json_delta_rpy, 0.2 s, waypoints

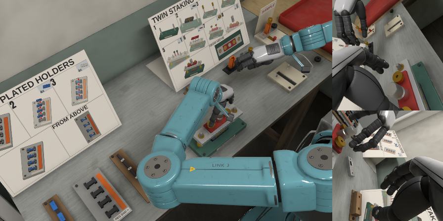R 477 -89 172, 51 18 -84, 32 87 38, 33, tips 15 23 124, 24 71 125, 6 71 125. L 414 89 139, 0 0 -100, -27 96 0, 96, tips 15 10 124, 23 -103 125, 6 -102 126. Base. Camera 29 614 1006, 46 -37 -81, -64 -77 -2

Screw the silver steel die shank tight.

{"right": {"position": {"x": -0.2, "y": 0.3, "z": 0.0}, "rotation": {"roll": 0.2, "pitch": 0.2, "yaw": -0.2}, "grip": 0.36, "thumb": {"thumb_x": -0.1, "thumb_y": 0.1, "thumb_z": 0.0}, "index": {"index_x": 0.6, "index_y": 0.3, "index_z": 0.0}, "middle": {"middle_x": -0.7, "middle_y": 0.8, "middle_z": 0.0}}, "left": {"position": {"x": -0.3, "y": 0.3, "z": 0.9}, "rotation": {"roll": -0.1, "pitch": 0.1, "yaw": 0.3}, "thumb": {"thumb_x": -0.3, "thumb_y": -0.8, "thumb_z": 0.1}, "index": {"index_x": 0.4, "index_y": -1.0, "index_z": -0.1}, "middle": {"middle_x": 0.5, "middle_y": -1.8, "middle_z": -0.4}}}
